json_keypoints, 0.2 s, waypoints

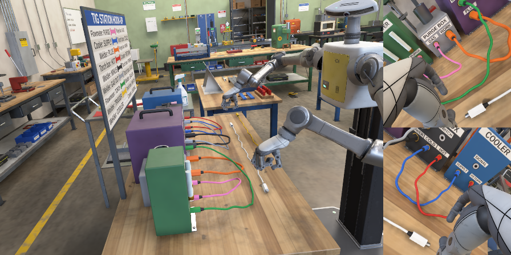R 556 -409 107, -1 0 -100, 100 4 -1, 16, tips 16 28 122, 18 73 123, 7 47 80, -11 43 71. L 555 368 107, -1 0 -100, -100 4 1, 17, tips 16 -28 122, 17 -74 124, 7 -47 80, -11 -43 71. Base. Camera 834 1257 650, -1 -93 -36, -99 5 -9
{"right": {"points": [556.8, -409.2, 227.2, 538.0, -410.1, 107.3, 574.2, -408.8, 107.1], "thumb": [16.0, 27.8, 122.0], "index": [18.0, 73.3, 123.0], "middle": [6.9, 47.2, 80.4], "ring": [-10.8, 43.5, 71.1]}, "left": {"points": [555.7, 367.7, 227.1, 536.4, 368.2, 107.2, 573.1, 366.8, 106.9], "thumb": [15.9, -27.5, 122.2], "index": [17.4, -73.8, 123.5], "middle": [6.7, -47.1, 79.6], "ring": [-10.8, -43.2, 70.9]}, "base": [0.0, 0.0, 0.000]}

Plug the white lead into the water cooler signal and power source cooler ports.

{"right": {"points": [555.2, -408.7, 207.2, 537.2, -409.6, 87.2, 573.1, -408.4, 87.2], "thumb": [15.7, 28.2, 122.0], "middle": [6.9, 47.2, 80.5], "ring": [-10.8, 43.5, 71.2]}, "left": {"points": [554.2, 366.6, 207.3, 535.1, 367.2, 87.4, 572.3, 365.8, 87.3], "thumb": [15.5, -27.5, 122.2], "index": [17.2, -73.6, 123.5], "middle": [6.7, -47.2, 79.8], "ring": [-10.9, -43.2, 71.0]}, "base": [-0.2, 0.0, 0.000]}
